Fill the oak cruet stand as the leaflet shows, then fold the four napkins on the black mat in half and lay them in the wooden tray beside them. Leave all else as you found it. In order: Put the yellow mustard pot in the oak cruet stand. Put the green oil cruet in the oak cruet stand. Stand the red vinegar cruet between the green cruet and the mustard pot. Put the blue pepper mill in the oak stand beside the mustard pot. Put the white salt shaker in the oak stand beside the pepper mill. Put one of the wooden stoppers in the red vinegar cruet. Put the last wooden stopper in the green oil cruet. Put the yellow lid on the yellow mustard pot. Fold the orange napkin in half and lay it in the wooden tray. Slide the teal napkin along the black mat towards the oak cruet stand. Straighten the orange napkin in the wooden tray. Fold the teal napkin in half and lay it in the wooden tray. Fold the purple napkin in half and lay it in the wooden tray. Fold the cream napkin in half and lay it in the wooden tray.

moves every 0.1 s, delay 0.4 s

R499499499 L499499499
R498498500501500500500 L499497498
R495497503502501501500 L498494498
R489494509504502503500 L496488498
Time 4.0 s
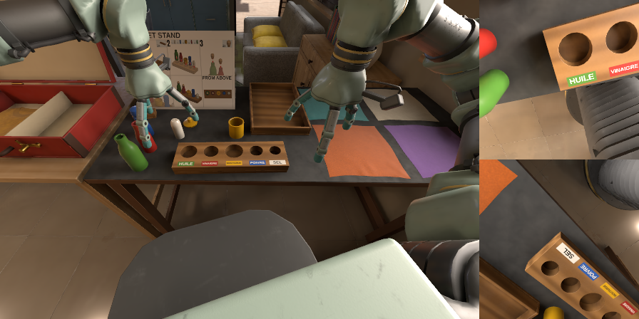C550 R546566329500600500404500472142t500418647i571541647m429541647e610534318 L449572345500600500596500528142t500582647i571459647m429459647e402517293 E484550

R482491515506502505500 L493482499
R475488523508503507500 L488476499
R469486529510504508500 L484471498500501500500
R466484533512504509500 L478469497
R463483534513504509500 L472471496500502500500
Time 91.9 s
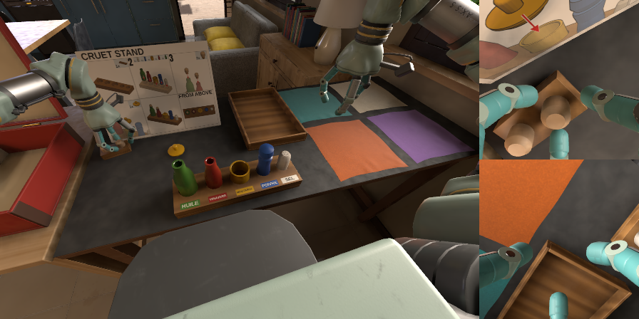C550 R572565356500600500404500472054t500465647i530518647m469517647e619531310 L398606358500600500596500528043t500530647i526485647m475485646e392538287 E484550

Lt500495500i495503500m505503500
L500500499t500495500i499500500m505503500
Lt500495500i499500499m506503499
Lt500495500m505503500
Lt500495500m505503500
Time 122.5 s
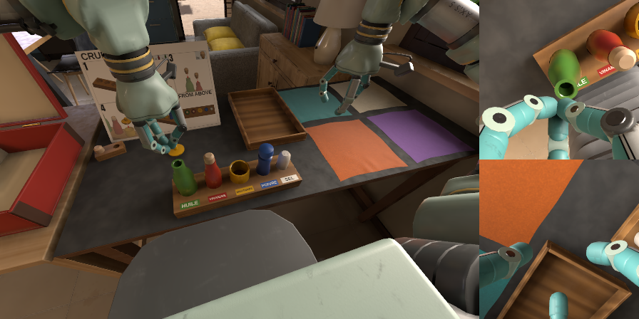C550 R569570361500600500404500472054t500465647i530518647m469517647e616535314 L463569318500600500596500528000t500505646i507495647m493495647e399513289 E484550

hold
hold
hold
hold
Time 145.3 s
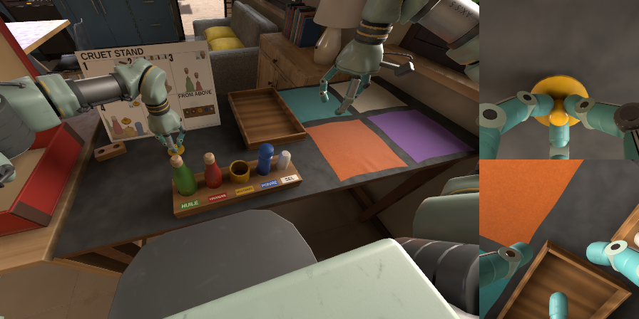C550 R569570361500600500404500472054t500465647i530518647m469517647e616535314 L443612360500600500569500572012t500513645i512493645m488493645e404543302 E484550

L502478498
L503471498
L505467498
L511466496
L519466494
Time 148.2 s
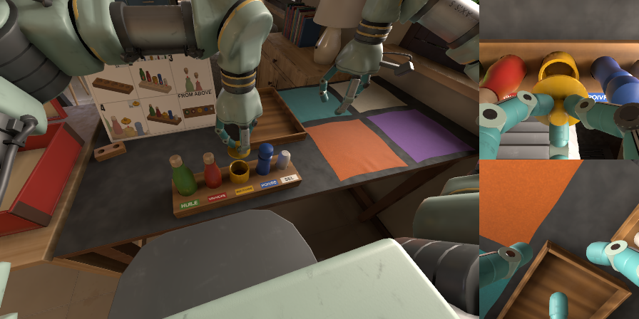C550 R568570361500600500404500472054t500465647i530518647m469517647e615535315 L500580328500600500569500572012t500513645i512493645m488493645e433522307 E484550

L500516498
L500511498
hold
hold
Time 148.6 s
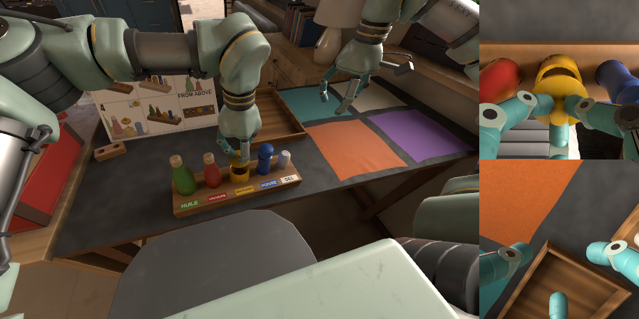C550 R568570361500600500404500472054t500465647i530518647m469517647e615535314 L500588328500600500569500572012t500513645i512493645m488493645e432527308 E484550

hold
L499499499
hold
hold
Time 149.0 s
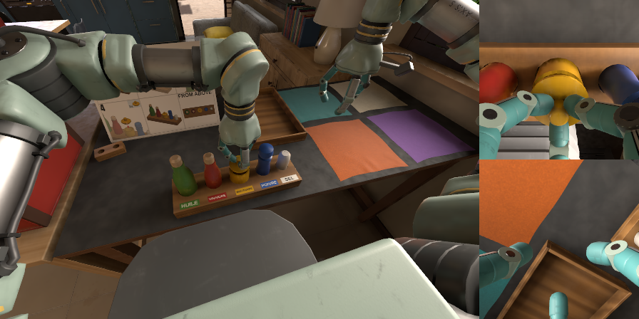C550 R568570361500600500404500472054t500465647i530518647m469517647e615535314 L500592327500600500569500572012t500513645i512493645m488493645e432529309 E484550

L499499498
hold
L499501497t500488494m512508493e500506502
L499502498
L499503498
L499504498
L499505498
L499505498
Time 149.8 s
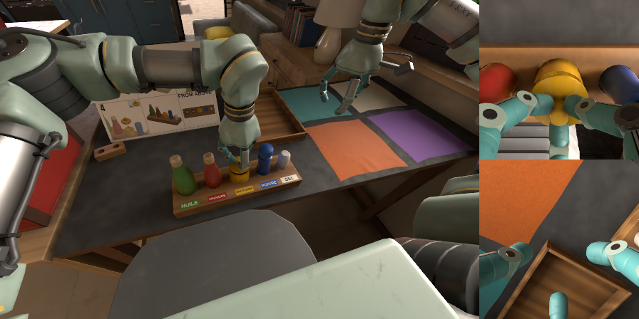C550 R568570361500600500404500472054t500465647i530518647m469517647e615535314 L500592327500600500569500572012t500513645i512493645m488493645e432530309 E484550

L499505499
L500505499
L500504499
L500503498
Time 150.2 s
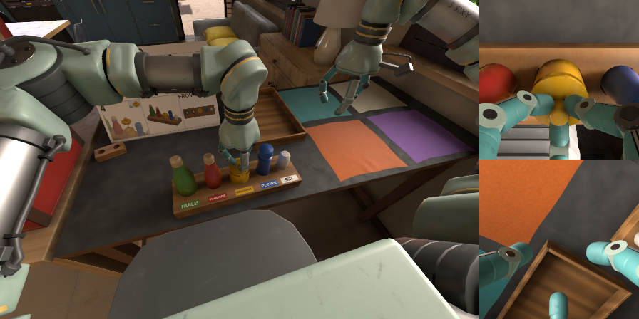C550 R568570361500600500404500472054t500465647i530518647m469517647e615535314 L500595327500600500569500572012t500513645i512493645m488493645e432532310 E484550

hold
hold
hold
L499502499
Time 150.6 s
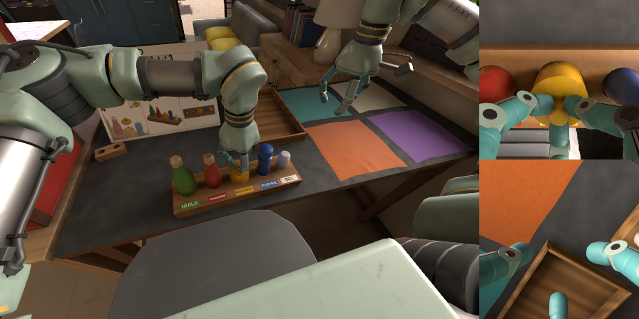C550 R568570361500600500404500472054t500465647i530518647m469517647e615535314 L500596327500600500569500572012t500513646i512493645m488493645e432532310 E484550

L499501499
L499500499
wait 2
Lt500493497i493505497m506504497
L500500498t500501500i499500500m501500500
Lt500502500i501499500m499499500
Lt500503500i503499500m498499500
Lt500503500i503498500m497498500
Lt500507500i506496500m494496500
Li508495501m492495501
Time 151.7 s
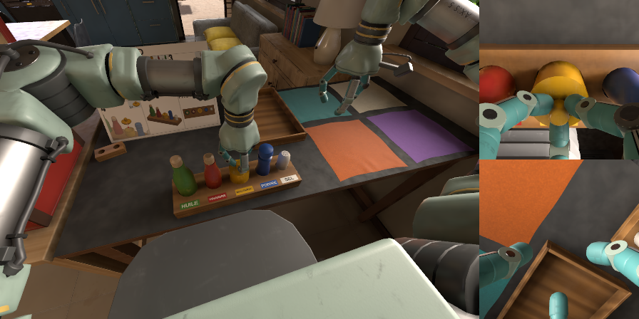C550 R568570361500600500404500472054t500465647i530518647m469517647e615535315 L500596327500600500569500572014t500515646i513493646m487493646e432532310 E484550

L499499499i508495501m493496501
Lt500502501i507496502m497498501
Li503498501
Li499501500
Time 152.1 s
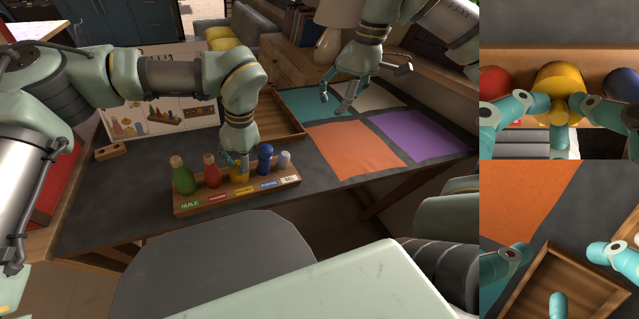C550 R569570361500600500404500472054t500465647i530518647m469517647e615535314 L500596327500600500569500572026t500521646i518490645m482489646e432532310 E484550

Lt500501500
hold
Li498501500m500501500
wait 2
L499495498
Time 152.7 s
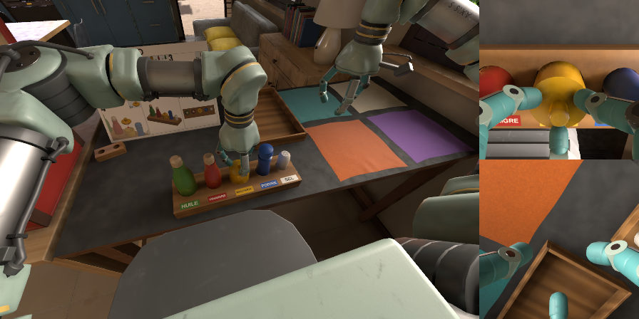C550 R568570361500600500404500472054t500465647i530518647m469517647e615535314 L500596327500600500569500572032t500524647i521488646m479488646e432532310 E484550

L500490498
L500481498
L500472499
L499463499
L499457499
L499454498
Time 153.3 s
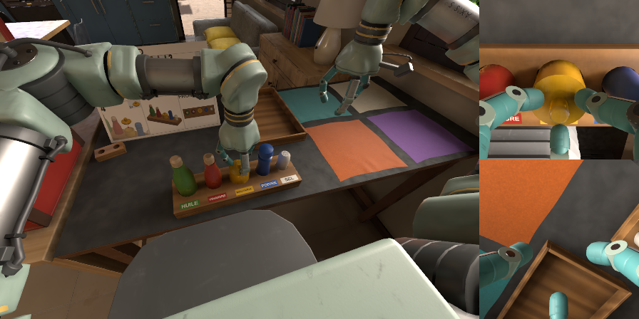C550 R568570361500600500404500472054t500465647i530518647m469517647e615535314 L500594327500600500569500572032t500524647i521488646m479488646e432531309 E484550

L498454498
L493457498500501500500
L485462497500503500500
L472470496500505500500
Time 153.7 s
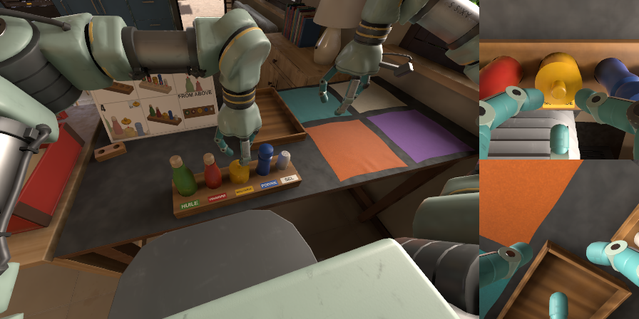C550 R568570361500600500404500472054t500465647i530518647m469517647e615535314 L500581327500600500569500572032t500524647i521488646m479488646e432522307 E484550

L460477494500508500500
L450483493500510500500
L443487492500511500500
L440489492500511500500
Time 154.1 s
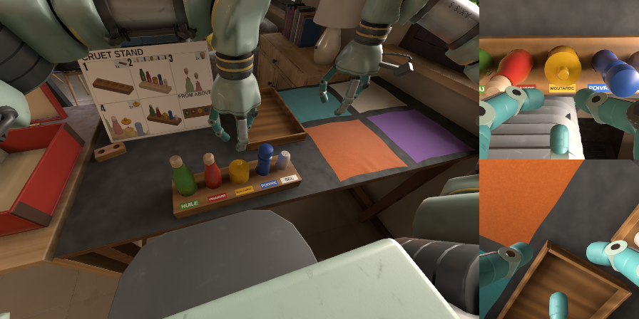C550 R568570361500600500404500472054t500465647i530518647m469517647e615535314 L496569327500600500571500571032t500524647i521488646m479488646e430514303 E484550

L439490492500512500500e451499476
L439490492500512500500e452500474
L440491492500512501500
L443491492500511501500
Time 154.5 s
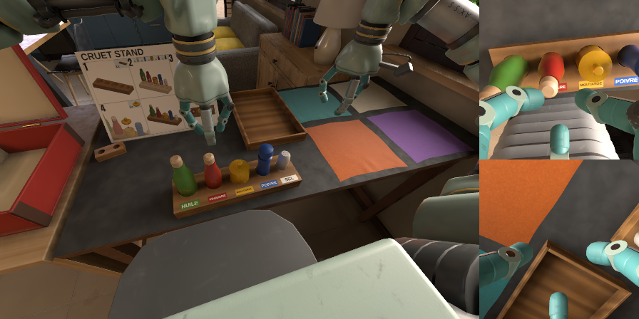C550 R568570361500600500404500472054t500465647i530518647m469517647e615535314 L479564325500600500578499562032t500524647i521488646m479488646e415511297 E484550

L449492493500510501500
L460494494500507500500
L472495496500505500500
hold
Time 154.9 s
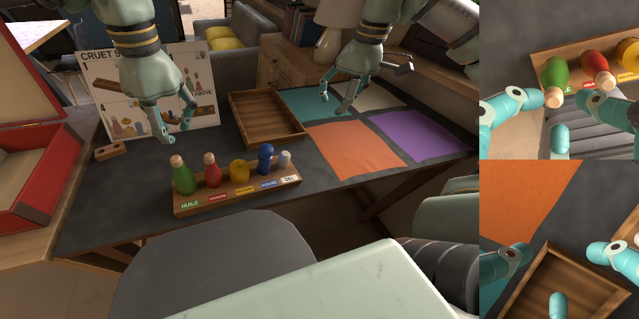C550 R569570361500600500404500472054t500465647i530518647m469517647e616535314 L460561323500600500586500551032t500524647i521488646m479488646e399510288 E484550

L493498498
hold
hold
hold
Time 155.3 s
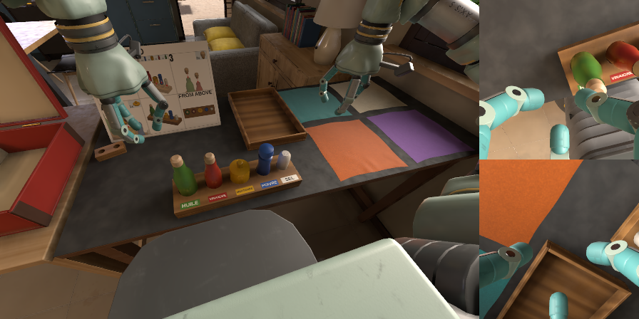C550 R572565356500600500404500472054t500465647i530518647m469517647e619531310 L453555317500600500589499545032t500524647i521488646m479488646e395505277 E484550

E498500
E483502
E456506
E421511
E390515
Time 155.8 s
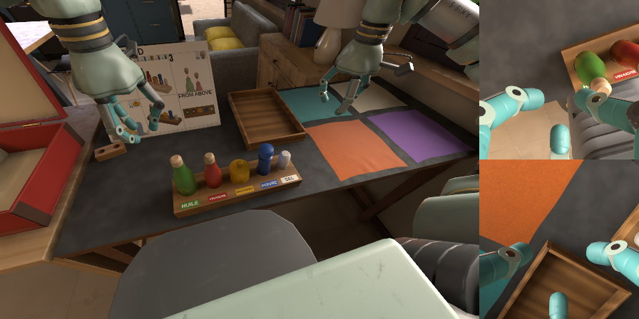C550 R572565356500600500404500472054t500465647i530518647m469517647e619531310 L452555317500600500589500545032t500524647i521488646m479488646e395505276 E484550

E368518
E359519
E364518
E383515
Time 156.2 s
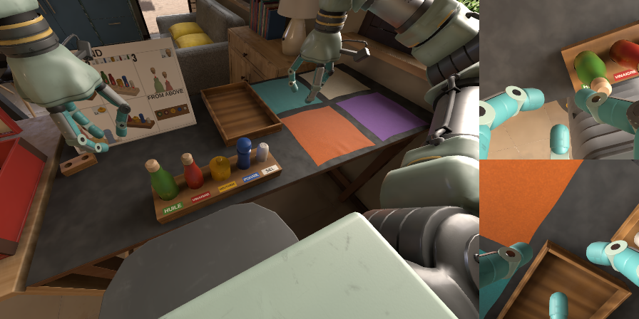C552 R547572366500600500409500458054t500465647i530518647m469517647e600538327 L435562309500600500582500557032t500524647i521488646m479488646e384512261 E468552

E414511
hold
hold
hold
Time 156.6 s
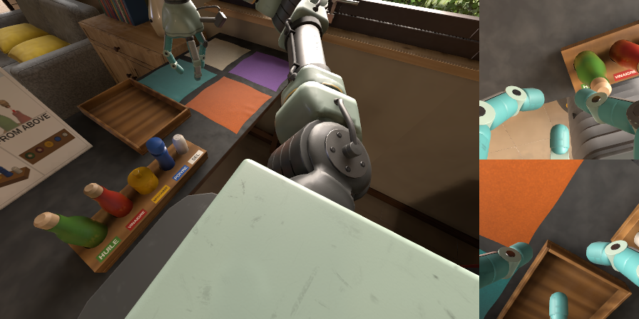C556 R466564375500600500447500415054t500465647i530518647m469517647e532529372 L403554266500600500537500593032t500524647i521488646m479488646e388504197 E435557

hold
hold
hold
hold
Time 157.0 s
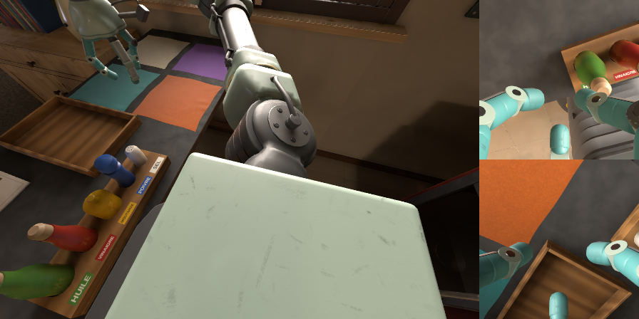C558 R426567358500600500473500404054t500465647i530518647m469517647e490532373 L396557236500600500509500600032t500524647i521488646m479488646e400506166 E425558

E503500
E520497
E548493
E582487
E613482
E635479
E645478
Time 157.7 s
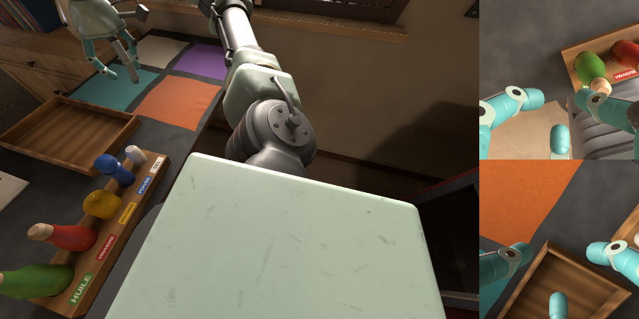C558 R426567358500600500473500404054t500465647i530518647m469517647e490532373 L396557236500600500509500600032t500524647i521488646m479488646e400506166 E427558

E643478
E628480
E603484
E568490
